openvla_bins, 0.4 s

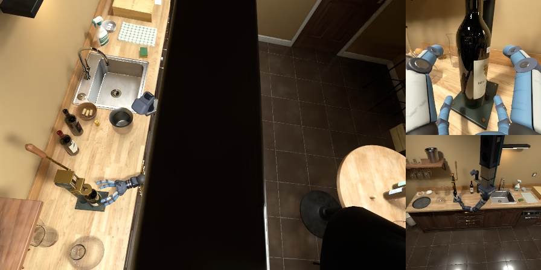R -624 366 1567, -91 30 -30, -39 -31 87, 144, tips 0 -80 147, 79 0 147, 0 80 147, -80 0 147. Base. Camera 1793, 18 -43 -89

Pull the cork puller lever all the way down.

135 124 122 131 125 127 231 128 132 128 124 128 128 128 124 128 132 128 128 128 128 128
